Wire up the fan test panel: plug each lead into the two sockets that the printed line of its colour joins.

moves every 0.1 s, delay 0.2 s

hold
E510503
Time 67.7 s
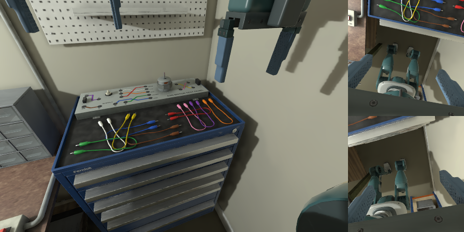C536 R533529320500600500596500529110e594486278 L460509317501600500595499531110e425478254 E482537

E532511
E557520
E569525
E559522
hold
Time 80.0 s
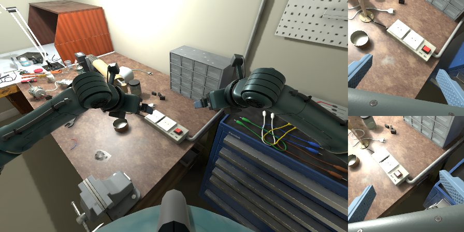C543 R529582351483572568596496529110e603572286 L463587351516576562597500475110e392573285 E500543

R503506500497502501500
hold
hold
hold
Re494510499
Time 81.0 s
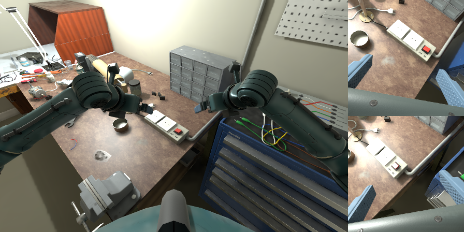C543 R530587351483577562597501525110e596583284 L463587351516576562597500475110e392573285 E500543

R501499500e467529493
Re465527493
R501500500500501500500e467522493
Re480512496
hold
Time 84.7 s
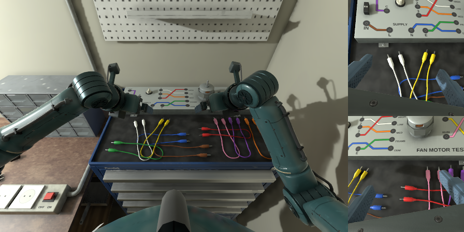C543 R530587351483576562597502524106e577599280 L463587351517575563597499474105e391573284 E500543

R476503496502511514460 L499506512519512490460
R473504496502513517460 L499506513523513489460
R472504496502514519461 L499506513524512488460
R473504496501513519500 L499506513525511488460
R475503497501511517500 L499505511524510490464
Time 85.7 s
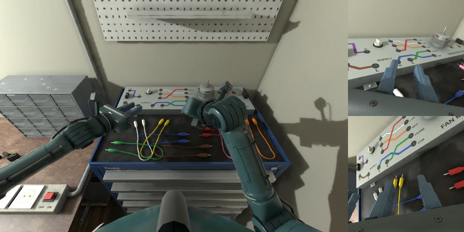C543 R510590348474564572588546491040e557610268 L462592361554517582583499445024e382586259 E500543

hold
B499499496
B496496484
L501500500 B493491467
B489487451
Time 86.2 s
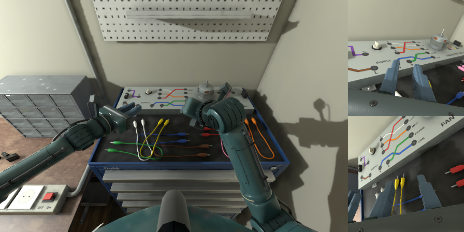C543 R509590348474564573588546491040e557610268 L462592361555516582583499445024e383586259 E500543

B486484440
B484482433
B483481431
B484482433
B486485441
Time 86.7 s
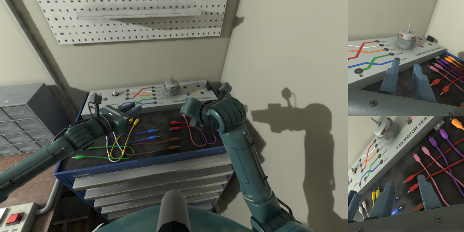C543 R509590348474563573588546491040e557610268 L462592361555516582583499445024e382586259 E500543

B490488454
B493492471
B497497487
hold
hold
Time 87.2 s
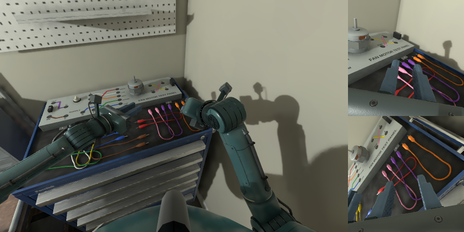C543 R509590348473563573588547492040e556610268 L462592361555516582583500445024e382586259 E500543

hold
hold
hold
hold
R499498499 L500500502498501504500
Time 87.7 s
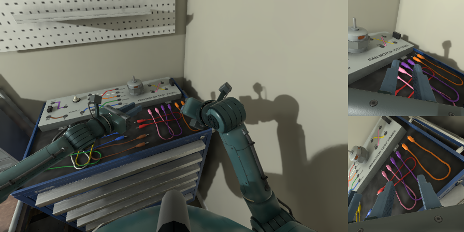C543 R509590348474563573588546491040e557610268 L462592361555516582583499445024e382586259 E500543

R499496497500499499500 L501500505496501509500
R499493496499498498500 L501500509494503516500
R498492494498498498500 L501501511490505521500
R497490493498498498500 L499501513488506525500
R497489492499498498500 L500501513487508527500
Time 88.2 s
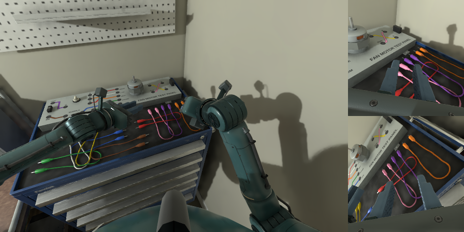C543 R509587346474565571589544493040e556609270 L463592364553535578580511441024e379573269 E500543

R497488492499498498500 L500500513486510528500
R497488492498497497500 L500499512485511527500
R497488492498497497500 L500499511485513525500
R497489492498497498500 L501500510485513524500
R498492493498497499500 L502502506485512524500
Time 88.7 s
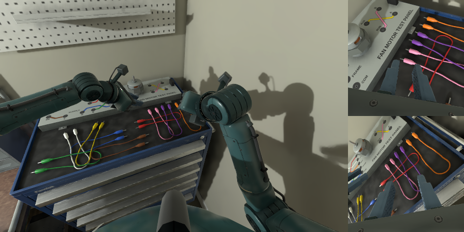C543 R507580341473568568592540496040e553606276 L462593371536577552554528421024e387555288 E500543

R500495494499498499500 L504504500485509524500
R501499495499498499500 L506508495486506525500
R501501495498497500500 L508511491487503526500
R502502495498496501500 L508513489488502527500
R503503495498497501500 L509512487488502527500
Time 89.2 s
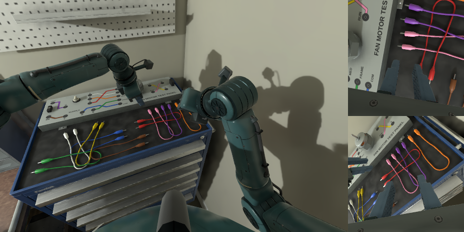C543 R507579338471570565592539500040e552605277 L465596370502597526531524408024e407546303 E500543

R503504496499497501500 L509511487487502526500
R503503496499497501500 L509510487487501526500
R502503496498497501500 L509510488487501526500
R502503495498497501500 L510510488486502526500
R502503495499497501500 L510509488486501524500
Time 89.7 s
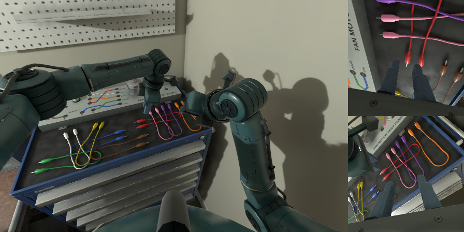C543 R508580336466571561591541503040e554606275 L469602364461592506519515403024e435544311 E500543

R502503496499497501500 L509507489488501522500
R501502497 L507504491491501517500
R501501498499498500500 L505503494494500511500
L502501498497500505500
R500500500500500500500
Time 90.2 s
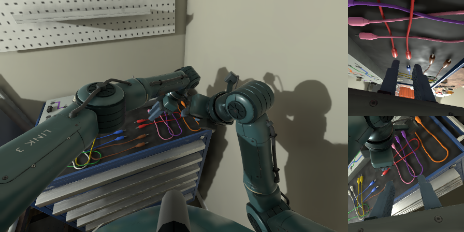C543 R509581334462572558591542507040e555607274 L474605358431572490515500401024e465551306 E500543

L499500501
hold
L499501500
L496503500
L492506499500499499500
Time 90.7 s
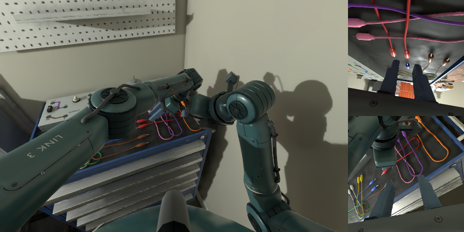C543 R509581334462572558591542507040e555607274 L474605359431572490514500401024e467551305 E500543

L486511498500498498500
L482515498501498497500
L481517498501498496500
L484517498
L488515497500499498500
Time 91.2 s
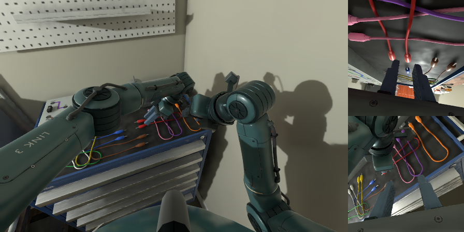C543 R509581334462572558591542507040e555607274 L466612358435575489517500402024e455553309 E500543

L493512498
L496508499
L498505499
L499503499500500500476
hold
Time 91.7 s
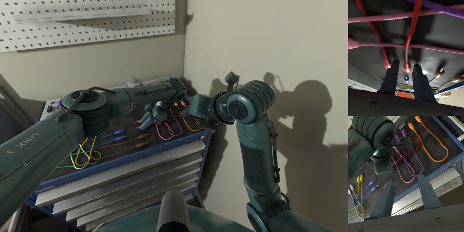C543 R509581334462572558591542507040e555607274 L463616357435576489518501402024e450555309 E500543

hold
hold
hold
L498503501500500500500
hold
hold
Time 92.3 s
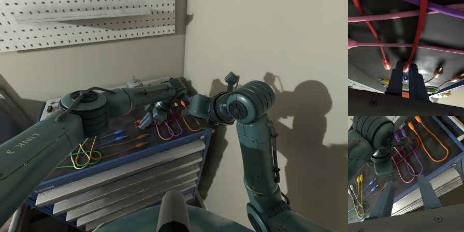C543 R509581334462572558591542507040e555607274 L463616357435575488518500402011e450555309 E500543

L499499501e500495501
L500493502
R499500501 L501482503502500499500
R499500501 L502473503505499498500
R497500502501498499500 L502466506511498494500
R495500503501497497500 L502462510517497490500e468465505
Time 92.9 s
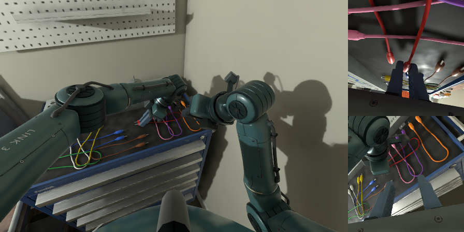C543 R509582335462572558591542507040e555607274 L464608358437577492519505402011e447550310 E500543

R494500504501497497500 L501458513522496487500e461461501
R493499504501497497500 L501457513524495485500e461466498
R493500505501497497500 L502456514524494483500
R493500505502497496500 L502456515524494483500
R493499505502497496500 L502456515524494482500
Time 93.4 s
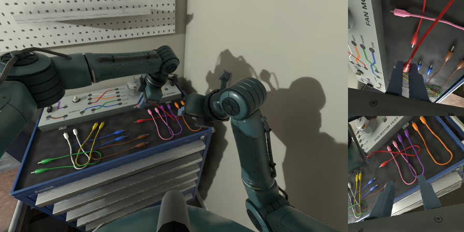C543 R506582337463573557592537512040e555605277 L464588364456588519530534411011e428534310 E500543

R492500505501497496500 L502455514523494482500
R490500507502496496500 L501454513522494482500
R488499509502495495500 L502453512521494482500
R485499510503493493500 L502454510519494482500
R483499511503492492500 L501453508517495483500
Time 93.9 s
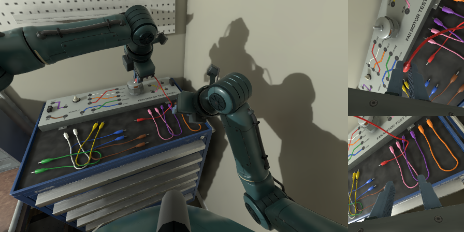C543 R501581340465574557594529520040e554602281 L465564371481583552554553435011e412527305 E500543

R482500513503492492500 L501453507517495483500
R482499513503492492500 L501452507517495483500
R482499512503491491500 L502452507516495482500
R481499512503491492500 L501452507515496481500
R482499512503492492500 L501454506515497482500
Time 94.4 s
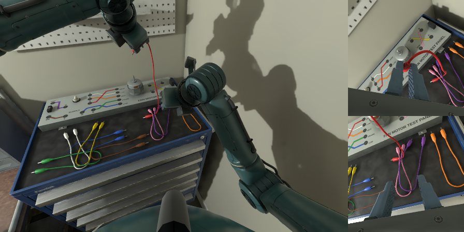C543 R491581347468576556592511537040e551596288 L466536375501565576578547459011e403524300 E500543

R484499511503493493500 L500457506514497483500
R488499509502494495500 L501467504510498487500e494496495
R492500506501496496500 L501478503506499492500
L501490501503500496500
hold
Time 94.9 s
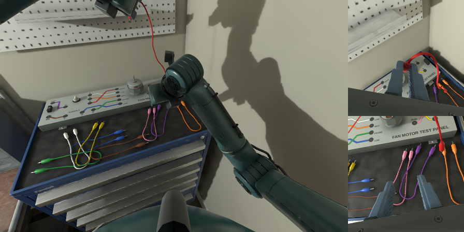C543 R484580352470578556588500547040e548590293 L466518377511549587589534470011e400522297 E500543

R500500500 L500501500
hold
hold
L500500500
hold
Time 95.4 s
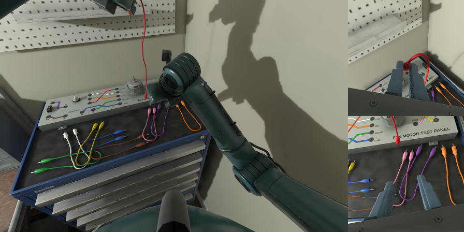C543 R484580352470577556588500547040e547590293 L466518377511548587589533470011e400522297 E500543

hold
hold
hold
hold
hold
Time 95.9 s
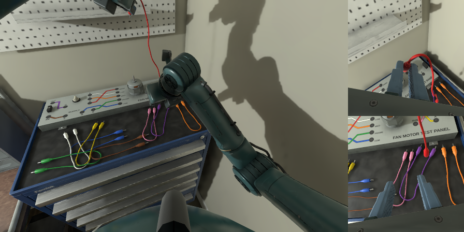C543 R484580352470577556588500547040e547590293 L467518377511548587589533470011e400522297 E500543

hold
hold
hold
hold
hold
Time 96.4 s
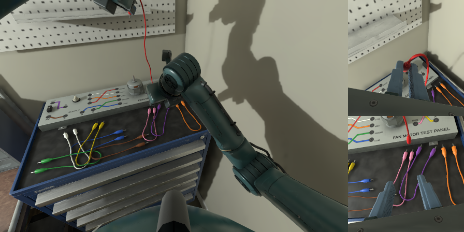C543 R484580352470577556588500547040e547590293 L467518377511548587589533470011e400522297 E500543

hold
hold
hold
hold
hold
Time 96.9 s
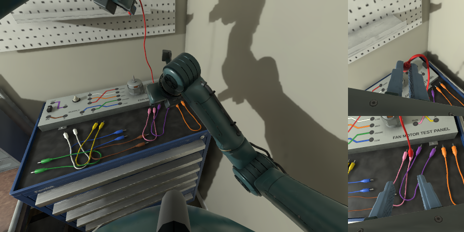C543 R484580352470577556588500547040e547590293 L467518377511548587589533470011e400522297 E500543

hold
hold
hold
hold
hold
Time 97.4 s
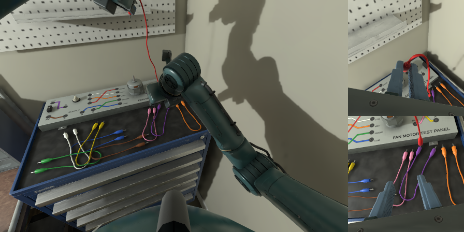C543 R484580352470577556588500547040e547590293 L467518377511548587589533470011e400522297 E500543

hold
hold
hold
hold
hold
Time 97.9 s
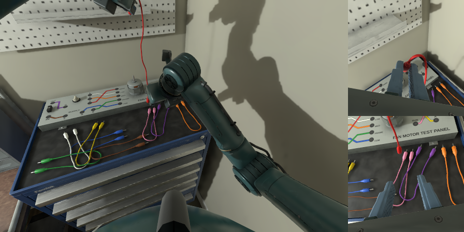C543 R484580352470577556588500547040e547590293 L467518377511548587589533470011e400522297 E500543

hold
hold
hold
hold
hold
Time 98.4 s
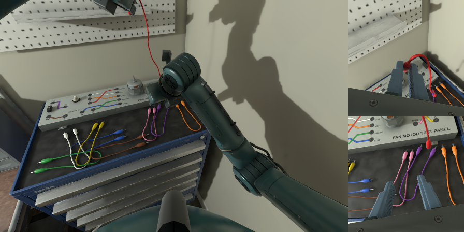C543 R484580352470577556588500547040e547590293 L467518377511548587589533470011e400522297 E500543

hold
hold
hold
hold
hold
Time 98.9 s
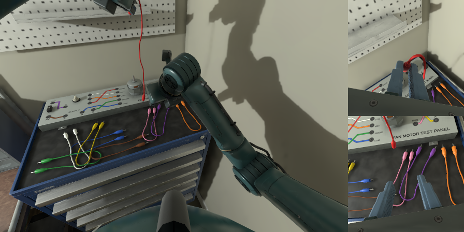C543 R484580352470577556588500547040e547590293 L467518377511548587589533470011e400522297 E500543

hold
hold
hold
hold
hold
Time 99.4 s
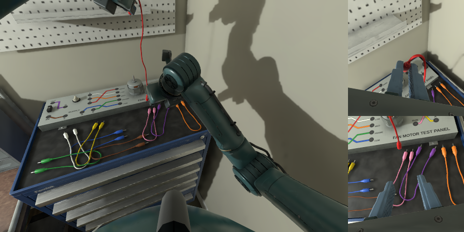C543 R484580352470577556588500547040e547590293 L467518377511548587589533470011e400522297 E500543

hold
hold
hold
hold
hold
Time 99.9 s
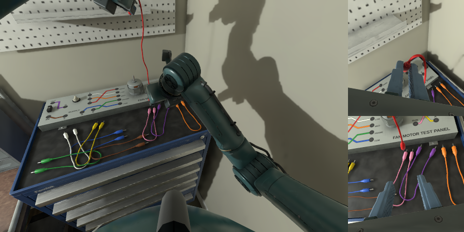C543 R484580352470577556588500547040e547590293 L467518377511548587589533470011e400522297 E500543

hold
hold
hold
hold
hold
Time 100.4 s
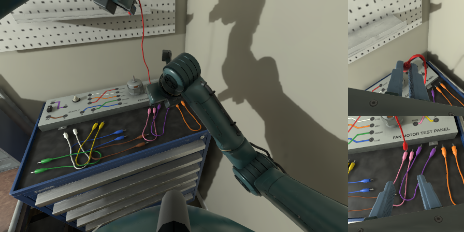C543 R484580352470577556588500547040e547590293 L467518377511548587589533470011e400522297 E500543

hold
hold
hold
hold
hold
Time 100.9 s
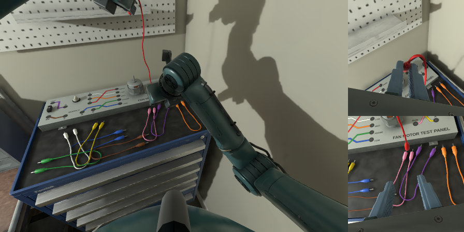C543 R484580352470577556588500547040e547590293 L467518377511548587589533470011e400522297 E500543

hold
hold
hold
hold
hold
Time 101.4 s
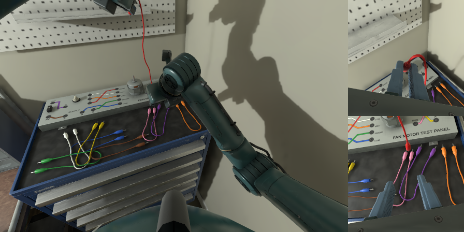C543 R484580352470577556588500547040e547590293 L467518377511548587589533470011e400522297 E500543

hold
hold
R500501501
R498503506501500501500
R496507514502501502500
R492513525503503503500
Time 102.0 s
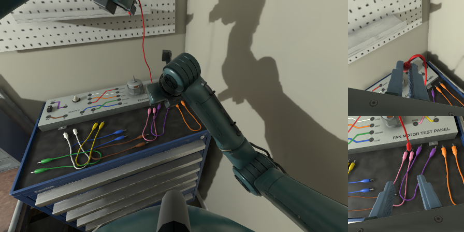C543 R484580352470577556588500547040e547590293 L467518377511548587589533470011e400522297 E500543

R489518533503504504500
R488519535503504504500
R489518532503503504500
R491515526
R493513520501500502500 L500500500
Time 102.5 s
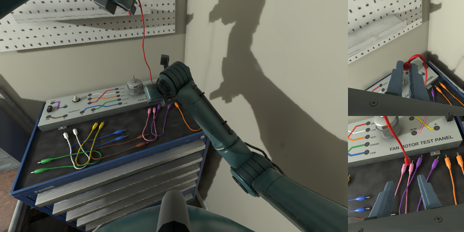C543 R478589368469572562591504541040e545590293 L467518377511548587589533470011e400522297 E500543

R493510516501500501500
R494510513
R495507510
R497505507
R499502503
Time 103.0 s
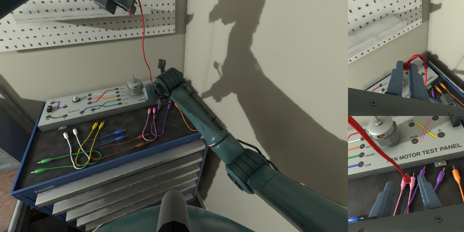C543 R475595376468571562591504541040e542588294 L467518377511548587589533470011e400522297 E500543

R500501501
hold
R500500500500500500460
hold
hold
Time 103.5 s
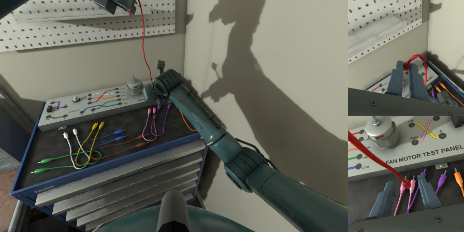C543 R475596377468571563591504541033e541587294 L466518377511548587589533470011e400522297 E500543

hold
hold
hold
hold
hold
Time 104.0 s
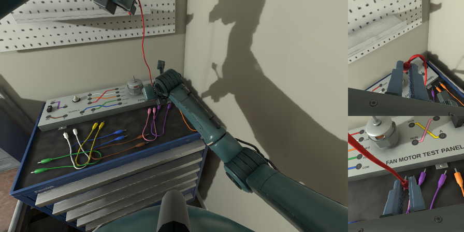C543 R475596377468571563591504541011e541587294 L466518377511548587589533470011e400522297 E500543

R506495504500503500500 L501509502499500499500
R513490509500507500500 L502520504497500497500
R523482516500512500500 L503536507494501495500
R530476521500516499500 L504548508492501493500
R535472524500517499500 L504557510491501492500e496526502
R537473526500517499500 L505560510491501492500e498525502
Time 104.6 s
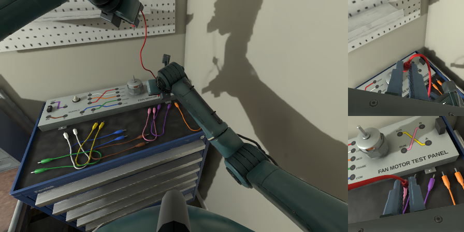C543 R484589383479571567596504527011e542583297 L468532380515554583591525467011e399529298 E500543

R538479527499516499500 L506560510491502492500
R537484528497514498500 L508559510492501492500
R535488528496512498500 L508557510492501493500
R531490525496510498500 L508553509493501494500
R524493519496507498500 L506541507495501495500
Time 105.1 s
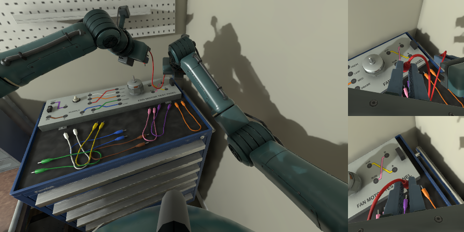C543 R503579397499574567600501500011e542570304 L471563385525563573593506463011e399544300 E500543

R516495513498505499500 L504527504497500497500e503509501
R507498506 L501512502
R502499501500501500500
hold
R500500500
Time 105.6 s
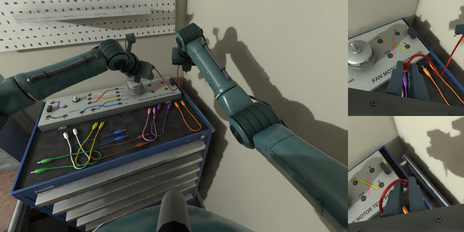C543 R510577403506576564600500492011e542562307 L473575388529566570592500462011e401549300 E500543

L500500500
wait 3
B501500504
B505500515
B509501530
L499501501500500499500 B514502545
